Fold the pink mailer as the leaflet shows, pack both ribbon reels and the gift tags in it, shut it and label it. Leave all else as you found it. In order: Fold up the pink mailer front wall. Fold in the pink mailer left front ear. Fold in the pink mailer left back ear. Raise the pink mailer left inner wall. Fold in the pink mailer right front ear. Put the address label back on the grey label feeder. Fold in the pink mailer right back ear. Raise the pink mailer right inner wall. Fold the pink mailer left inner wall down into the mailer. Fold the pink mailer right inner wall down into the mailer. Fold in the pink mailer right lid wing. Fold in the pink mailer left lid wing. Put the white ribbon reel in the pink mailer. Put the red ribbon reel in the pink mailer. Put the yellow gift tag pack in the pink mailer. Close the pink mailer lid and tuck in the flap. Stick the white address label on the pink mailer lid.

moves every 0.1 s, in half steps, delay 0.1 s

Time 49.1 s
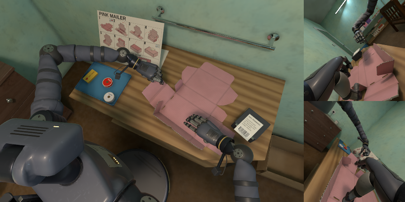C565 R523703300476589540431456557096t516487623i521606624m504606625r487607622l472604602e544670191 L482699364544589489428542555031t516484609i516421610m506457576r490460566l479461560e370644376

Lt497523513i504478512m498455546r497470552l499488540
Lt497521506i505484505m499447534r497439547l494454545
Lt500513500m500458513r498440523l492435522
Lt501505499i502498499m500477501r501470504l495454502
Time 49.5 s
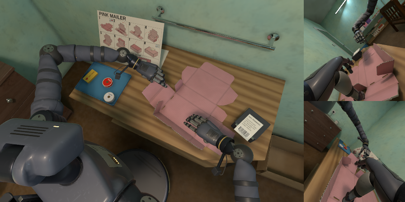C565 R523703300476589540431456557096t516487623i521606624m504606625r487607622l472604602e544670191 L482699364544589489428542555092t514509624i520396625m504410625r487416623l475432609e370644376

Li501499500m500489500r501488498l499478493
Lr500494499l500493497
Ll500496498
hold
